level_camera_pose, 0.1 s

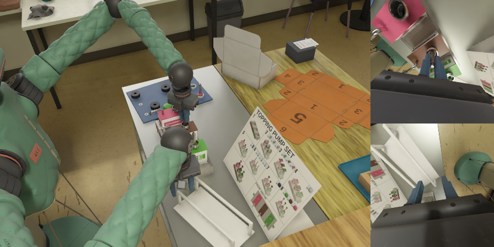R -62 881 657, 0 100 0, -95 0 -32, 46. L -58 915 1026, 0 100 -1, 88 0 -48, 12. Camera 1082, -4 68 74, 100 6 0
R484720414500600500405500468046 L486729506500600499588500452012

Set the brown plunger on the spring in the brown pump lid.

R485720414 L485730507500600500588500452008
